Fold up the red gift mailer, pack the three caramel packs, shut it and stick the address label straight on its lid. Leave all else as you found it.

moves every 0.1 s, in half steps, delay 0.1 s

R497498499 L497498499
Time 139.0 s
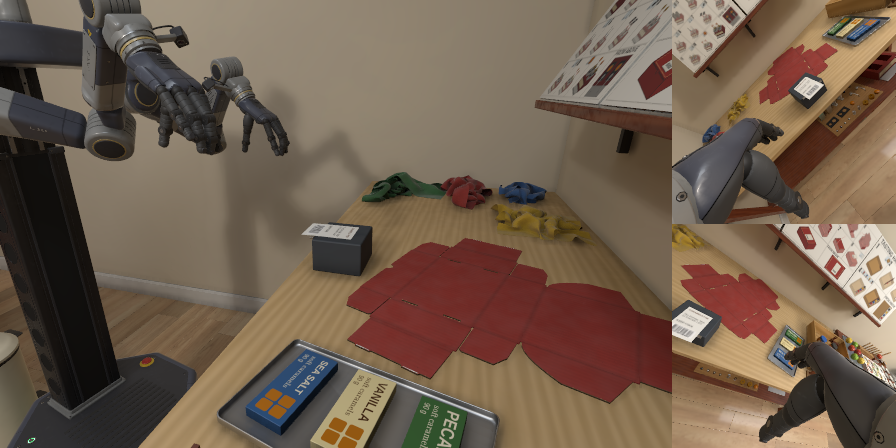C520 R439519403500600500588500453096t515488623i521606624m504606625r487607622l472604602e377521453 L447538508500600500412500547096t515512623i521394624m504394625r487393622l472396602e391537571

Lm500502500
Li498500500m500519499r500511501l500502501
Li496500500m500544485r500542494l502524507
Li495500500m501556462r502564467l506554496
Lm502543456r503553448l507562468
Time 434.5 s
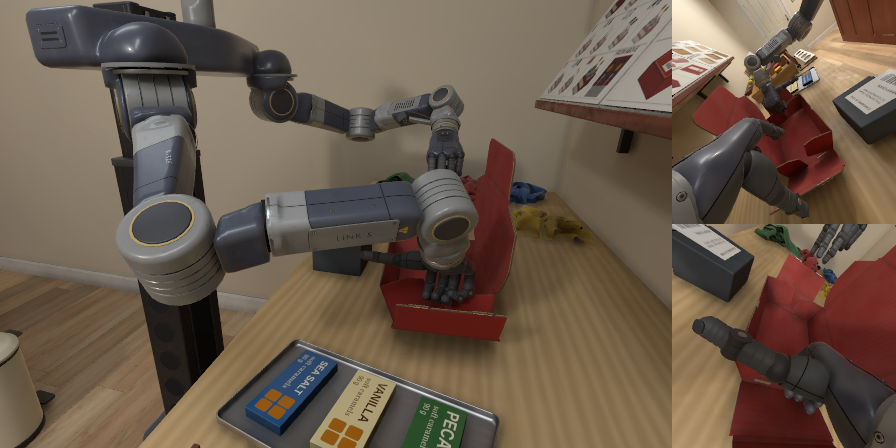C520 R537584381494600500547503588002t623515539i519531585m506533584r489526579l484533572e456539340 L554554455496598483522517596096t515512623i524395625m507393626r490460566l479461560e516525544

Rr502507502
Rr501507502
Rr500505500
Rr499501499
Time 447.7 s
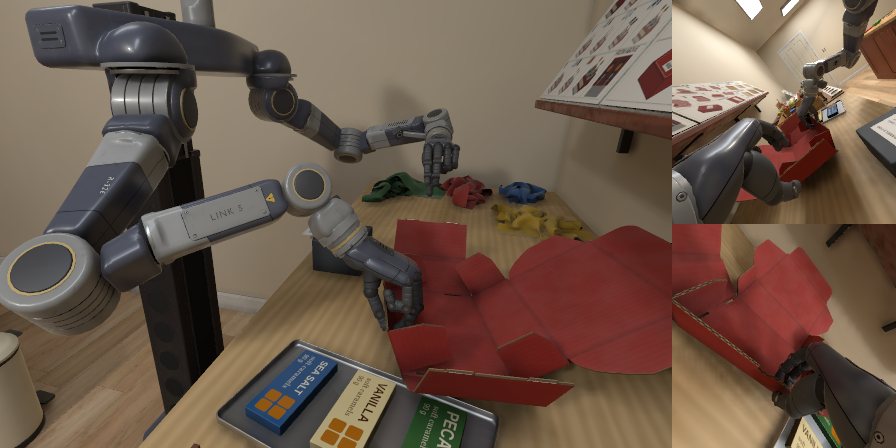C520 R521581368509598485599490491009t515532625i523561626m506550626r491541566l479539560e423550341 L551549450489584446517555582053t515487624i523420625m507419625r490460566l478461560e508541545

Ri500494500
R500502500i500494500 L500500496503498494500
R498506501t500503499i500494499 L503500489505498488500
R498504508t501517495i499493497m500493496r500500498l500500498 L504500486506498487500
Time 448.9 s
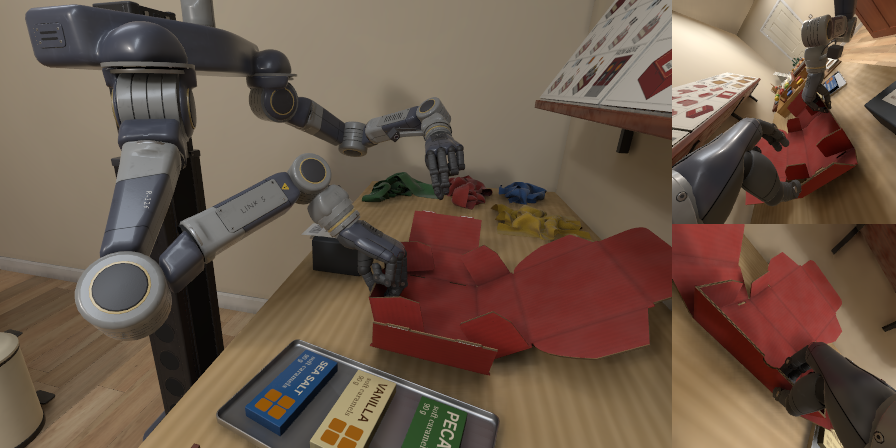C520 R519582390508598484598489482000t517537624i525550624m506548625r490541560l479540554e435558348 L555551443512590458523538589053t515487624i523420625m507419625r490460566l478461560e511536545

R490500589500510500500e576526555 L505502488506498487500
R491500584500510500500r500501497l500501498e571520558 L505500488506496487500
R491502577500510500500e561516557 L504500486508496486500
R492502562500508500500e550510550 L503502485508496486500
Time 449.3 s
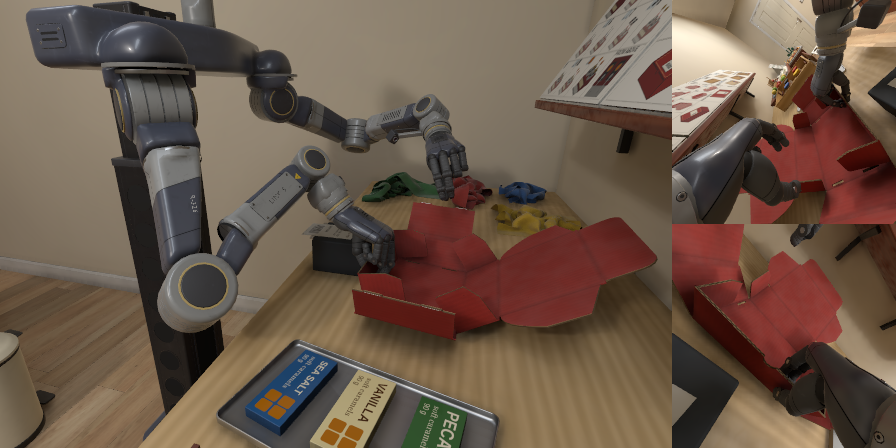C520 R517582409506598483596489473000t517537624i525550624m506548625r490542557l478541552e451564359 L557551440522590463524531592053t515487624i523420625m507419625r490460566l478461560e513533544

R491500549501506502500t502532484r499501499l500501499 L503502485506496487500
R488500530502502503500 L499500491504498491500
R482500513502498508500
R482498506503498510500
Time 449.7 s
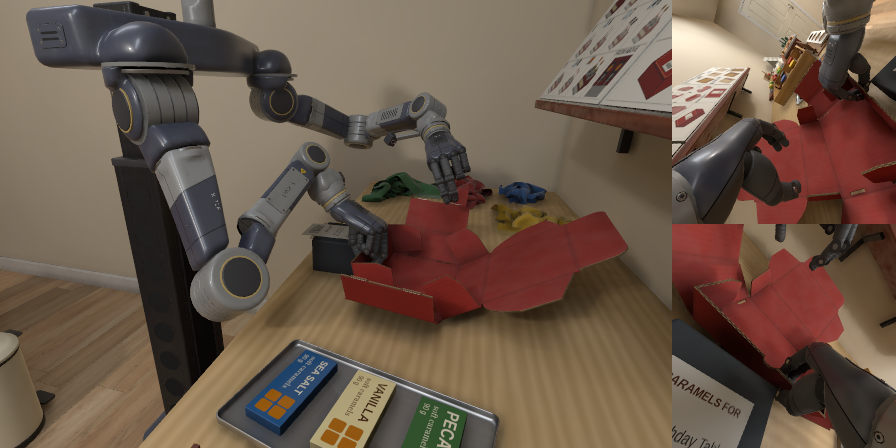C520 R515583418504599484595491470000t517537624i525550624m506548625r490542556l478542551e459566368 L558552438530590468524525594053t515487624i523420625m507419625r490460566l478461560e515530543

R485498502503498510500
R488500503503498510500
R491500501504498507500
R495500499502498503500
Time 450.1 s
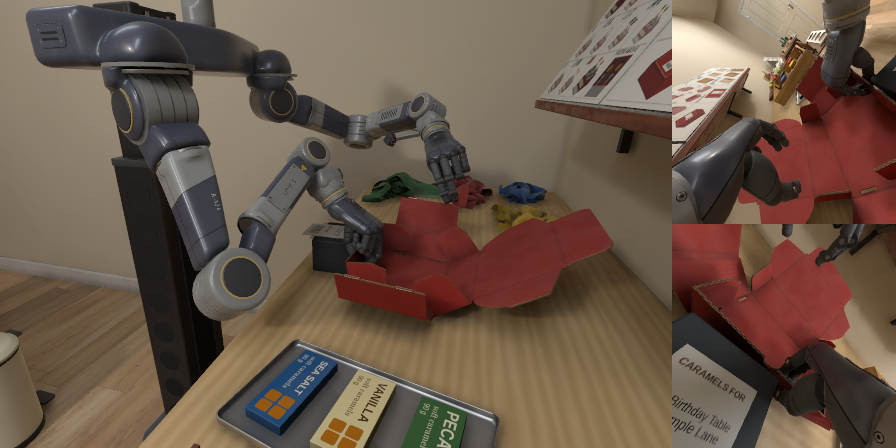C520 R512582419497599486596499471000t516537624i525550624m506548625r489542556l478542551e460566370 L558552438530590468524525594053t515487624i523420625m507419625r490460566l478461560e515530543

hold
hold
hold
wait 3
R499498498
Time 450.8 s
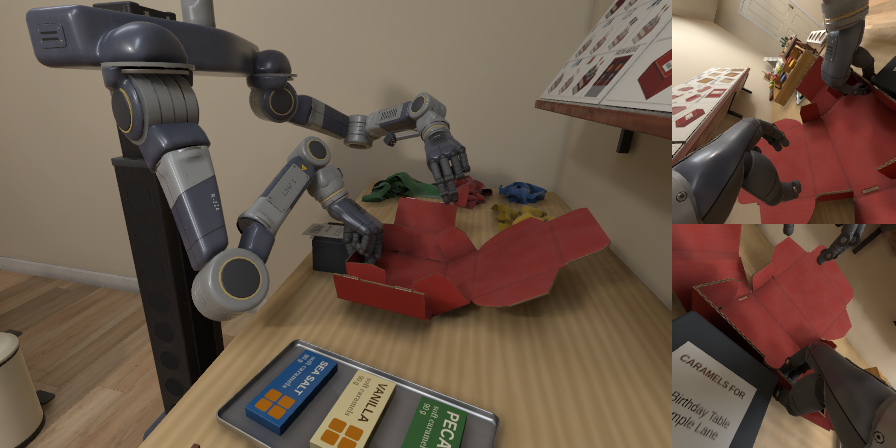C520 R511582419496599486596500472000t516537624i525550624m506548625r489542556l478542551e459566369 L558552438530590468524525594053t515487624i523420625m507419625r490460566l478461560e515530543

hold
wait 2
Lt500502501i500496501m499504499
Lt500509501i498488501m499520490
Lt500518501i495481500m499534471
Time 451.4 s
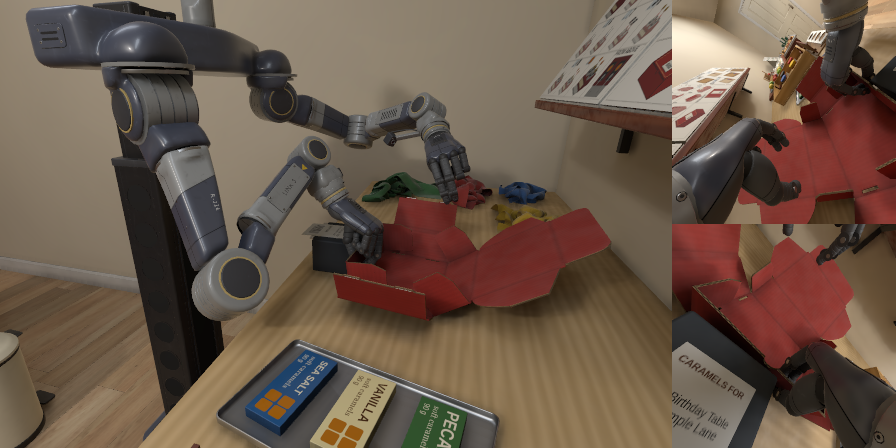C520 R511582419496599486596500472000t516537624i525550624m506548625r489542556l478542551e459566369 L558552438530590468524525594054t515488624i523419626m506420625r490460566l478461560e515530543

Lt500521499i493481498m500530461
Lt500516498i494486497m501517462
Lm501505477
Lt500503499m500501490
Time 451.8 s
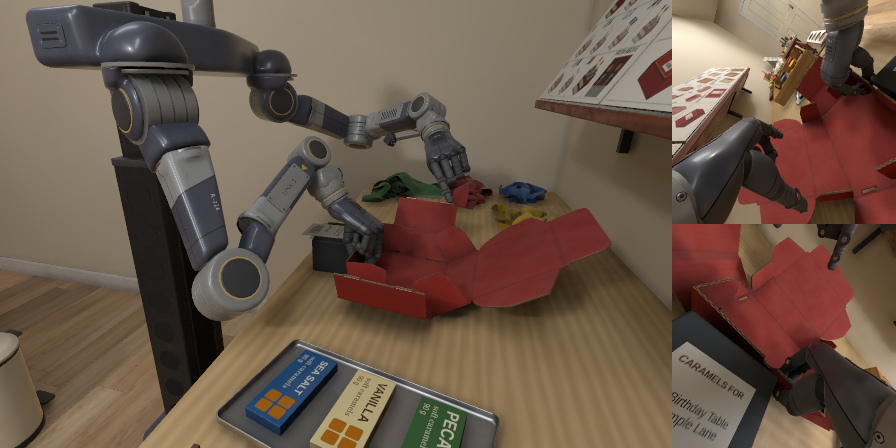C520 R511582419496599486596500472000t516537624i525550624m506548625r489542556l478542551e459566369 L558552438530590468524525594069t515509624i517397625m506455586r490460566l478461560e515530543

Lm500501496
L499500498t500493501i500503501m500500498
R497500499501498502500 L501504497t500485501i499511502
R497500499501496502500 L501506497500502500500t500485499
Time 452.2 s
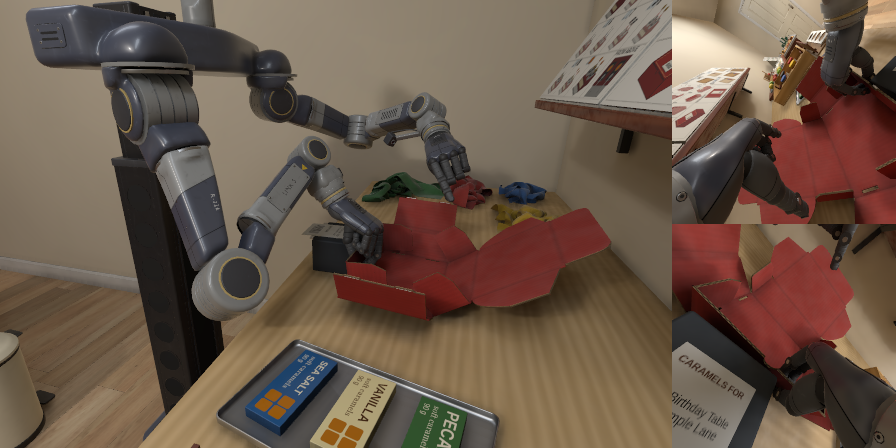C520 R511582419496599486596500472000t516537624i525550624m506548625r489542556l478542551e459566369 L558552438530590468524525594070t515511623i516395624m506457575r490460566l478461560e515530543

R500500500502494503500 L501508497t500488495i500513499e502500496
R500500500500492504500 L501508495t500489488i500510493e502500496
R498500501500492504500 L501508495500502500500t501489484i500511488e503504494
R498502501502494503500 L500508496t501491491i501510490e503504494
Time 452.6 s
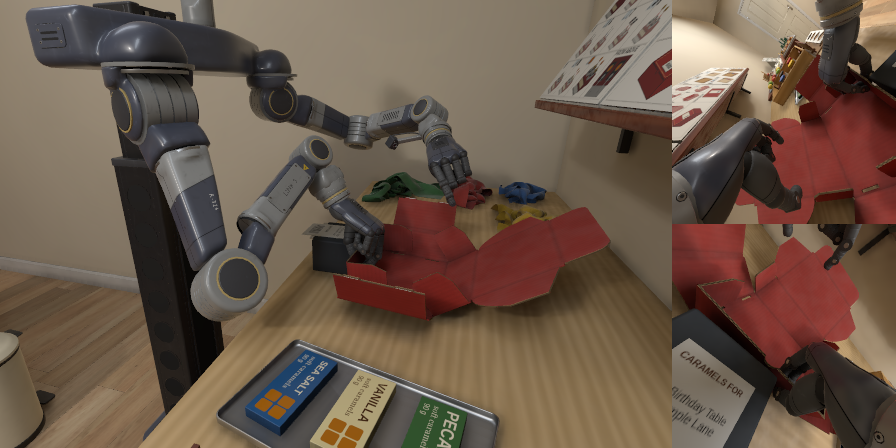C520 R512582419494599487597503476000t517537624i525550624m506548625r489542556l478542551e459566369 L559554437530590468525525593043t515492619i515412624m506456574r490460566l478461560e516531542

R498502501503494505500i494485492m498485490r500501500 L501508497t500492500i501512494m500500498r500500498l501500498
R497500499501492506500 L502508496499502498500t500499498i501503493m500501500r499500500l501500500
R497500499500492504500 L502508496t499495498i500504500m500500499r500500499l500500499
R500500500501494502500 L502508496500502500500t499504497i499495498m500500501r500500501l500500501
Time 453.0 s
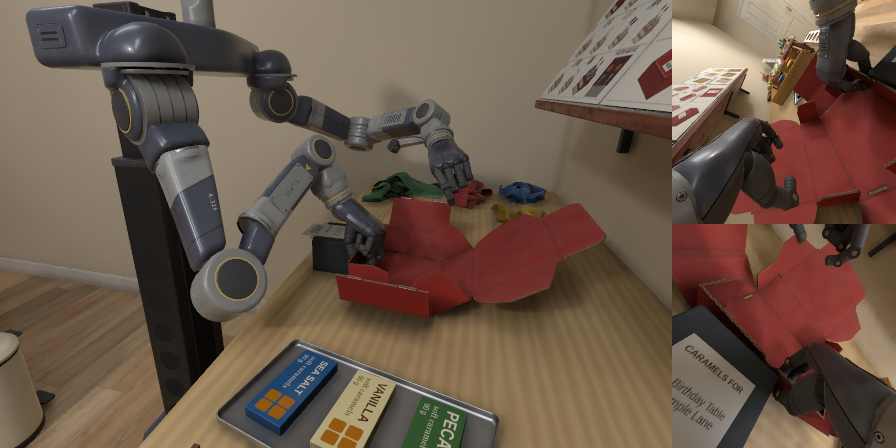C520 R511583419491599487598507481000t517537624i526550624m506548625r490543556l478542551e459566368 L560556436529590467527526593027t516482612i516425612m506456573r490460565l479461559e516532541

R500500500501496502500 L501508495t500499501i500502499r500499500
R497500499501496502500 L500508496500502500500t501492499i502511494m500500498r500500498l500500498
R497500499501496502500 L501508497t500501499i500499500m500500501r500500501l501500500
L502508496t501495496i501504497m500500499r500500499l500500499
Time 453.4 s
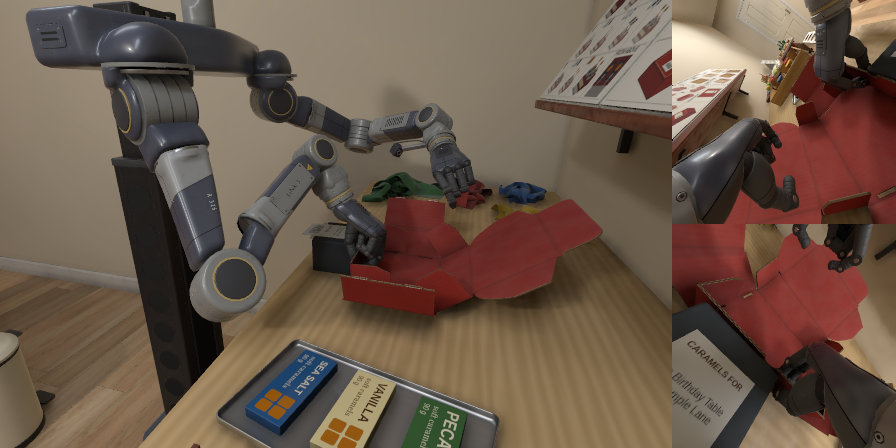C520 R512583419490599487598508484000t517537624i526550624m506548625r490543556l478542551e459565367 L560558435529590466528526592025t516481610i516426609m506456573r490459565l479461559e516533540

L502508496500502500500t500507498i499492499m500500502r500500501l500500501
L501508497t500505499l500500501
L499504498r500500501
L499502498
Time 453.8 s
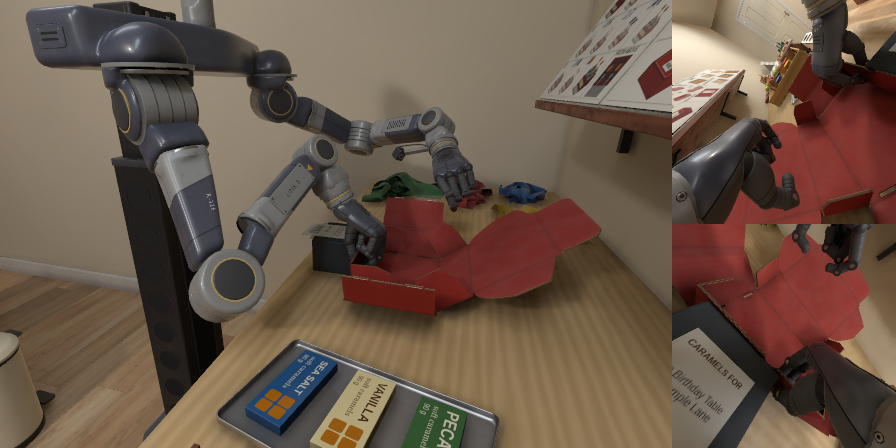C520 R512583419489599487599509485000t517537624i526550624m506548625r490543556l478542551e459565367 L561560435528590466529526592027t516482607i516424607m506456574r490460565l479461559e516534539

hold
hold
R498500501 L506520506500494500500
R498502501 L515540510500490500500
